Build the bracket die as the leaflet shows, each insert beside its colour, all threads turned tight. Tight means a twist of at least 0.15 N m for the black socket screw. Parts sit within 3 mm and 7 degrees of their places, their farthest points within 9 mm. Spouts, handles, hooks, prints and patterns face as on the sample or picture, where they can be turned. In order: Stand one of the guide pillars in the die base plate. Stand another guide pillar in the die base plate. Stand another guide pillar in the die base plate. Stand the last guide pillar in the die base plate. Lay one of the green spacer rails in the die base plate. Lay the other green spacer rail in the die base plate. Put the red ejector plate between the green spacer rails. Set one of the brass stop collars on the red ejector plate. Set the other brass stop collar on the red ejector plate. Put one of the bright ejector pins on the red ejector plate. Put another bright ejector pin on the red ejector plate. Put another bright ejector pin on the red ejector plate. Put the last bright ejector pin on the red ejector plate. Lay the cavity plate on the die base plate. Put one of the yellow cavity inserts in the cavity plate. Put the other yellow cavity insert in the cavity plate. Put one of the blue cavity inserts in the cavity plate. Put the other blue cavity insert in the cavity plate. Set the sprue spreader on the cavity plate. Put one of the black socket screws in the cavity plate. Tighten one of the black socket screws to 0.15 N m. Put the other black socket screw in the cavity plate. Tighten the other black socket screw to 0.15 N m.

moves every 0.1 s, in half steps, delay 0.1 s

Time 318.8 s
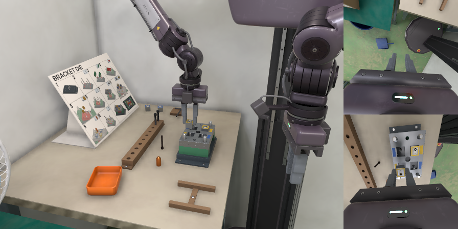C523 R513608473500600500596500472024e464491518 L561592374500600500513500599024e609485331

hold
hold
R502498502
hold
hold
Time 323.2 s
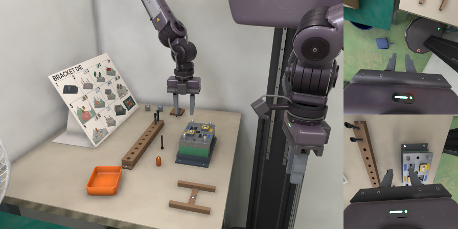C523 R507605492500600501598500480044e466477522 L561592374500600500513500599024e609485331

R473516597500492500500
R474516595500492502500
R473516597500490502500
R474518595500490500500
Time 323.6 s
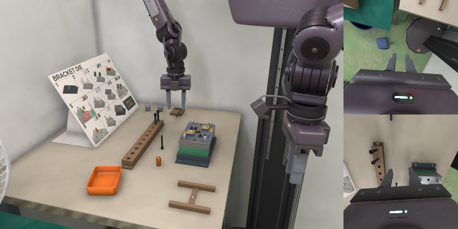C523 R500609513500600500599500487044e467472523 L561592374500600500513500599024e609485331

R474518595500490500500
R474516595500490500500
R473514597500492500500
R474516595500492500500
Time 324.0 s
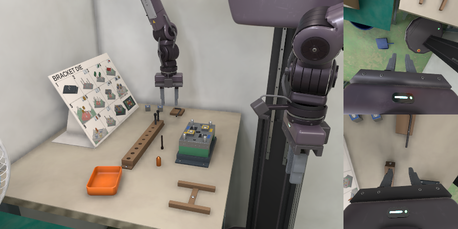C523 R494613535500600500600500495044e466473523 L561592374500600500513500599024e609485331

R474516595500490502500
R476516596500490502500
R474518595500490500500
R475522587500492500500
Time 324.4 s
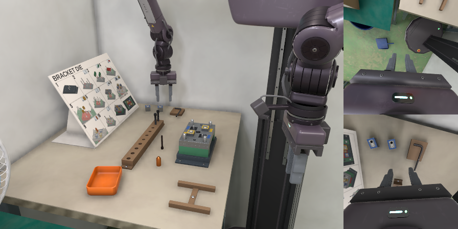C523 R487617556500600500600500502044e467481523 L561592374500600500513500599024e609485331

R480526578502492502500
R487528551
R495526526
R499516508
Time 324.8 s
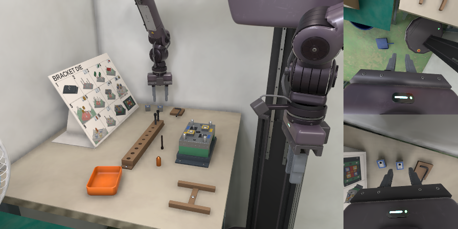C523 R483623570500600500600500507044e470494525 L561592375500600500513500599024e609485331

hold
R502498500500500500500
hold
R502500500
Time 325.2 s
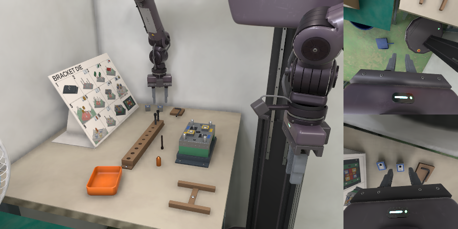C523 R483624570500600500600500507044e471496525 L561592374500600500513500599024e609485331

R502500500
hold
R502506500
R500520500500498500500
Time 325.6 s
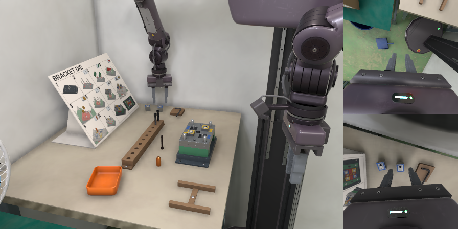C523 R483624570500600500600500507044e471496525 L561592374500600500513500599024e609485331

R500528500e509532495
R502530500
R502526500502500502460
R504514502502500500460
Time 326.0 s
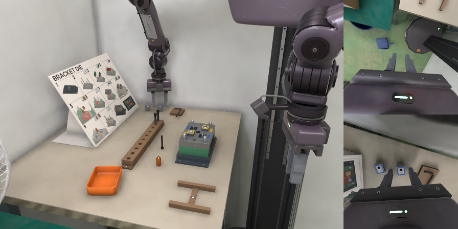C523 R482631570500600500600500508044e473502524 L561592374500600500513500599024e609484331

R504504501500500500460
hold
R502498500500500500471
R502498500
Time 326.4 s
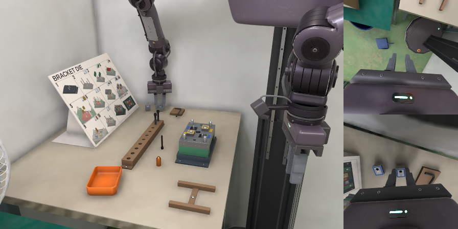C523 R482632570500600500600500508024e474504524 L561592374500600500513500599024e609484331

hold
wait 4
R502484500
R502466496
R509444481
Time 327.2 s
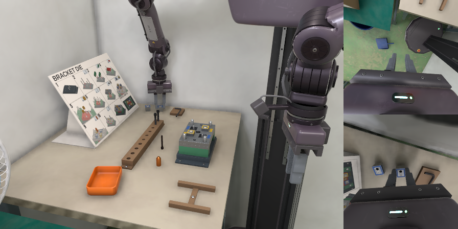C523 R482631570500600500600500508024e473503524 L561592374500600500513500599024e609484331

R517432460500504500500
R526444437500508500500
R535464416498510500500
R538476408498510500500
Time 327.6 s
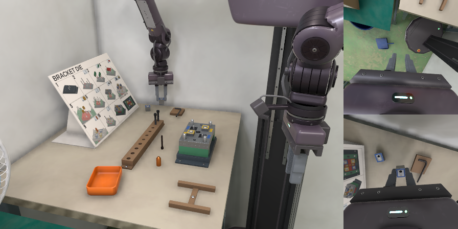C523 R485619562500600501600500505024e468487524 L561592374500600500513500599024e609484331

R538482408500512500500
R540484408500512500500
R538482406498510500500
R538482408498510500500
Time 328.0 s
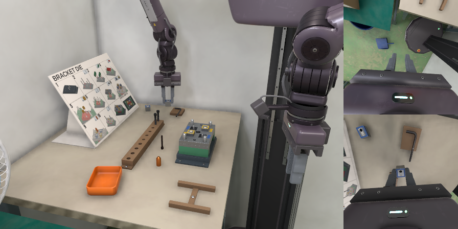C523 R494615542500600501600500496024e467477523 L561592374500600500513500599024e609484331

R538482408500512500500
R540482408500512500500
R538482408500510500500
R538484408500510500500
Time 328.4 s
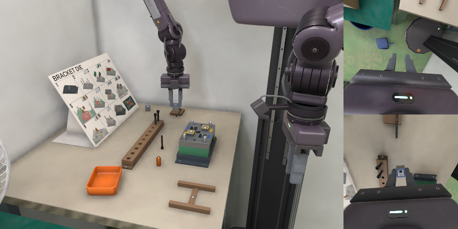C523 R502611521500600501599500487024e466474523 L561592374500600500513500599024e609484331

R538484408500512500500
R538482408498512500500
R538484408498510500500
R535490416500510500500
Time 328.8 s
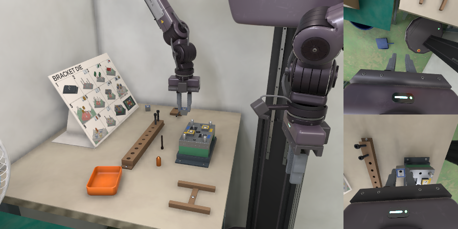C523 R510607501500600500598500479024e466477523 L561592374500600500513500599024e609484331

R532498427500510500500
R522512452500506500500
R511520475
R505514493
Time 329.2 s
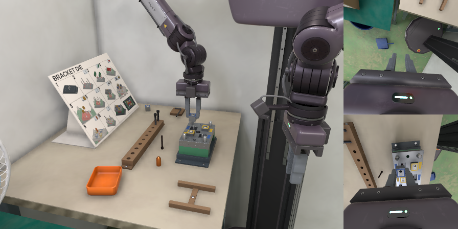C523 R516607485500600500596500473024e466487521 L561592374500600500513500599024e608484331

hold
hold
hold
hold
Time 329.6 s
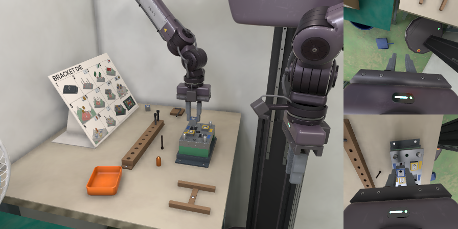C523 R516609484500600500596500473024e466490520 L561592374500600500513500599024e608484331

R504504502
R504508502502502500500
R504508502
R502508500
R502510502
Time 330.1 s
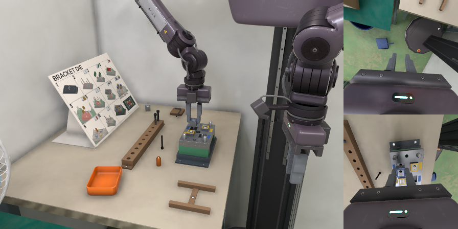C523 R517611484500600501596500472024e466491520 L561592374500600500513500599024e609485331

R502510500
hold
hold
hold
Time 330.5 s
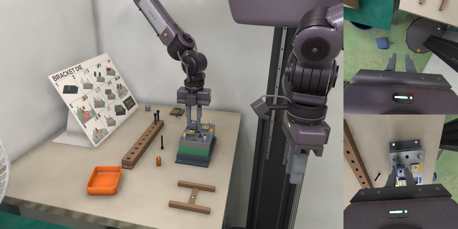C523 R517613484500600501596500472024e466493520 L561592374500600500513500599024e609484331

R504502502
R503506504
R503510504
R504510502
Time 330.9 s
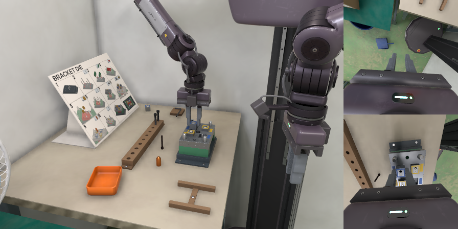C523 R517614485500600501596500472024e466494519 L561592374500600500513500599024e609484331

R504512502
R504516502
R502518502
R502518502
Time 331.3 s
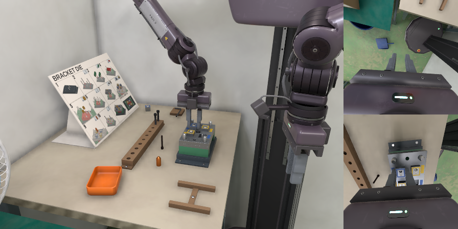C523 R517617484500600501596500472024e466496519 L561592374500600500513500599024e609484331

R502514502
hold
R502508502
R502504502
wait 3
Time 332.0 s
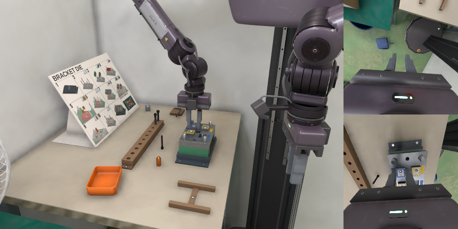C523 R517617484500600501596500472024e466496519 L561592374500600500513500599024e608485331

R502502502500500498510
R502500502500500498508
R502498502
hold
hold
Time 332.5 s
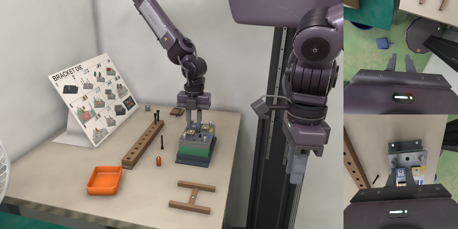C523 R517617484501600501596500472024e466496519 L561592374500600500513500599024e609485331

R502494500
R502482500
R502468502500500502512
R496450512500498502500
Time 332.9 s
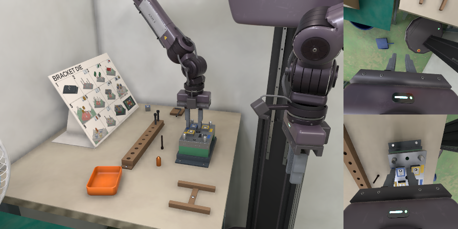C523 R517615485501600501596499472032e466494519 L561592374500600500513500599024e609484331

R488440527
R475460551498494500500
R464486572498490500500
R457506583500488500500
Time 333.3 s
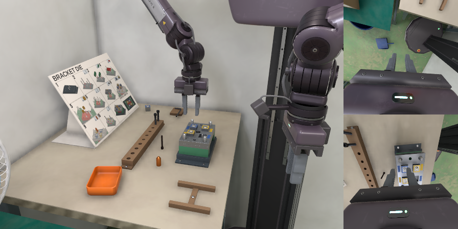C523 R513605491500600501597500474032e466480522 L561592374500600500513500599024e608484331

R453514585500488500500e507458507
R454516587500488500500
R454516587500488500500
R456516587500488500500
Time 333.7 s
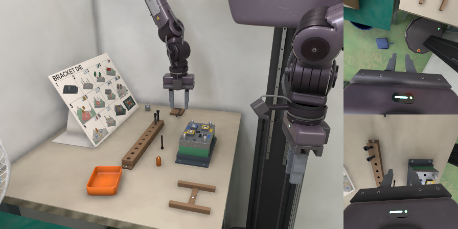C523 R503607509500600501599500483044e467471523 L561592374500600500513500599024e609485331

R454516587500490502500
R454516587500490502500
R454516587500488500500
R454516587500488500500
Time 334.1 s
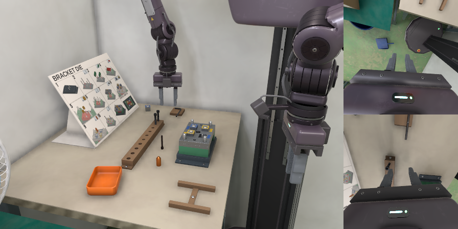C523 R492611528500600501600500492044e467470523 L561592374500600500513500599024e609485331

R455516585500490500500
R454516587500490500500
R455516585500488502500
R454516587500488502500
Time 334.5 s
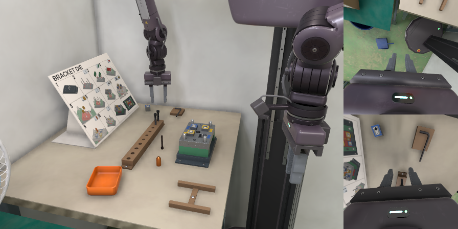C523 R481615548501600500600499501044e466475523 L561592374500600500513500599024e609485331

R455516585500490500500
R459520581500490500500
R465526570500490502500
R478530546
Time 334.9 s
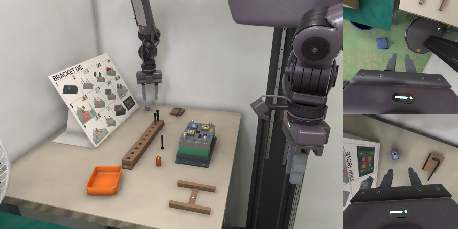C523 R471619566501600500600499509044e468487524 L561592374500600500513500599024e609485331

R489526521502498502500
R497514508
R500504502
hold
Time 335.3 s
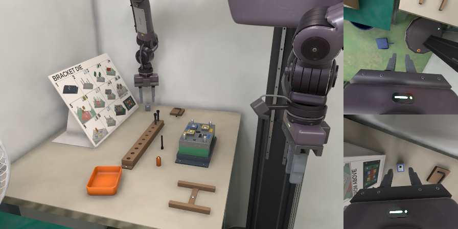C523 R467624572500600500599500512044e471497524 L561592374500600500513500599024e609485331

hold
hold
hold
R502512500500498500500
R502524500
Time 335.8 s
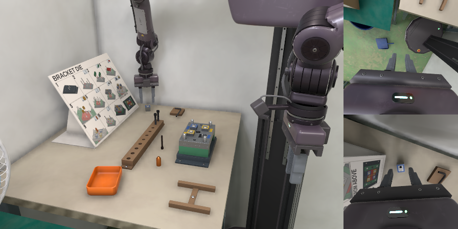C523 R467625572500600500599500512044e471497524 L561592374500600500513500599024e609485331

R504530499500498500500
R502526500500498500460
R502518500500500500460
R502508500500500500460
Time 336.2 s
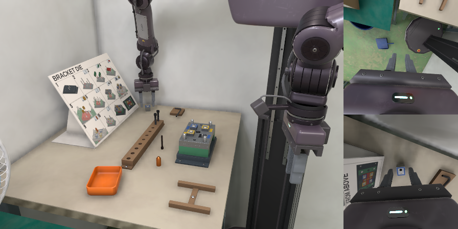C523 R467631572500600500599500514044e473503524 L561592374500600500513500599024e609485331

hold
R504498501500500502460
hold
hold
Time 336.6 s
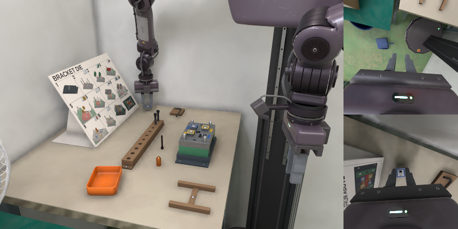C523 R467632572500600500599500514024e474504524 L561592374500600500513500599024e609485331

hold
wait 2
R502482496
R505464493500502500500
R510450483500512500500
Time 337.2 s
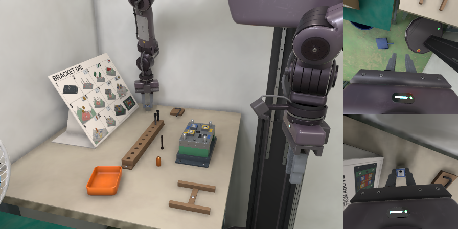C523 R467631572500600500599500514024e473503524 L561592374500600500513500599024e609485331

R518448470500526500500
R526456455500544500500
R531470446500558500500
R534480438500566500500
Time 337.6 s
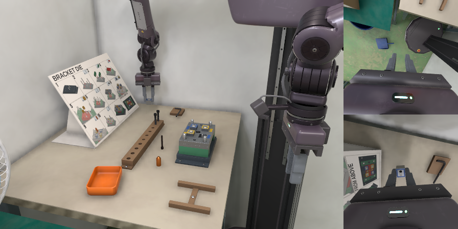C523 R471621566500600500600500494024e468488524 L561592374500600500513500599024e609485331

R536484436500566500500
R537486434500566500500
R537486432498566500500
R539486434498564500500
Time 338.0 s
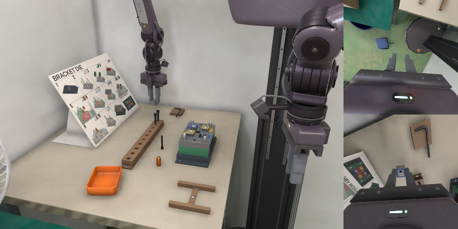C523 R478617552500600500584501446024e466479523 L561592374500600500513500599024e609485331

R539486434500564500500
R537486432500566500500e505476505
R537486434500566500500
R537486434500566500500
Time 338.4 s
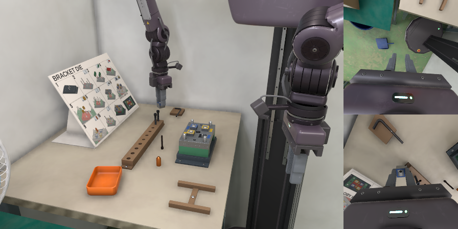C523 R486614537500600500547500412024e467473523 L561592374500600500513500599024e609485331

R538484436500564500500
R537484434500564500500
R539486432500566500500
R539486432500566500500
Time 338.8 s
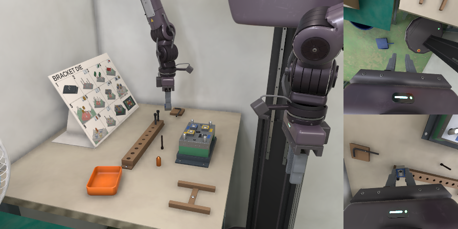C523 R494611522500600500499500400024e467471524 L561592374500600500513500599024e609485331

R537486434500566500500
R537486434500566500500
R539486434500566500500
R539486434500566500500
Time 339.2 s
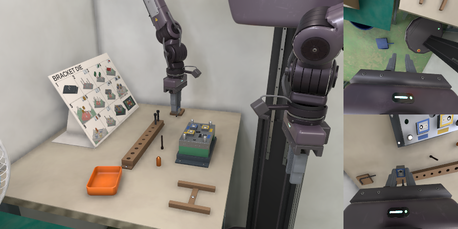C523 R502608507500600500450500413024e467472524 L561592374500600500513500599024e609485331

R539486434500564500500
R539486434500564498500
R537486434500566500500
R537486434500566500500
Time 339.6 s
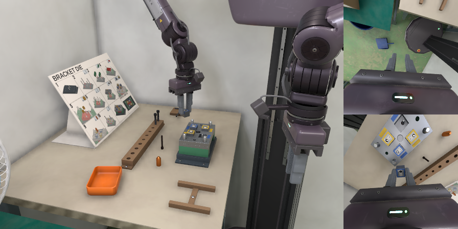C523 R510606493500600500415500448024e466478523 L561592374500600500513500599024e609485331

R537486434500566500500
R536488438502566500500
R536494442500564500500
R528506451500556500500
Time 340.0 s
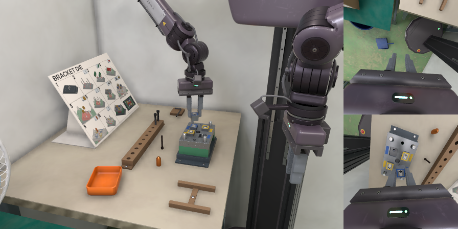C523 R518603478500600500400500496024e465489520 L561592374500600500513500599024e609485331

R523518463500542500500e494558465
R515528478500524500500
R509532491
R508520499
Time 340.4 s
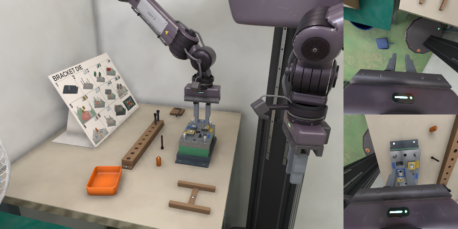C523 R522607469500600500404500527024e464501513 L561592374500600500513500599024e609485331

hold
hold
hold
hold
